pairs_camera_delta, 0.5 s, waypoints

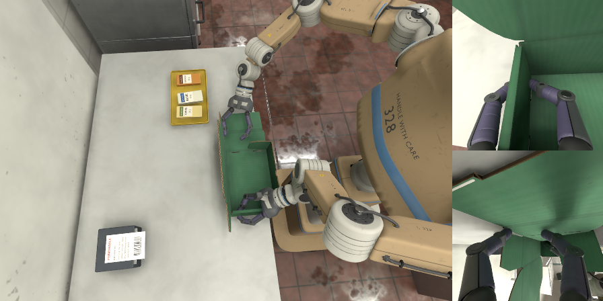R 31 -60 943, -20 93 31, 95 26 -16, 50, tips 0 -35 147, 0 31 146. L 46 210 826, -75 43 49, -16 -85 50, 2, tips 0 9 142, 0 -10 145. Base. Camera 867, 1 -38 -93

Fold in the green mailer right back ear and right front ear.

R: position x=+16 y=-4 z=-8 rotation rx=-0.2 ry=+1.0 rz=-1.9 grip=-13 thumb thumb_x=+0 thumb_y=+8 thumb_z=-2 index index_x=+0 index_y=+4 index_z=+0 | L: position x=+1 y=+2 z=+8 rotation rx=+0.1 ry=-0.3 rz=-0.5 grip=-2 thumb thumb_x=+0 thumb_y=-20 thumb_z=-12 index index_x=+0 index_y=+39 index_z=-27 | base forward=+0 left=+0 turn_left=+0.0
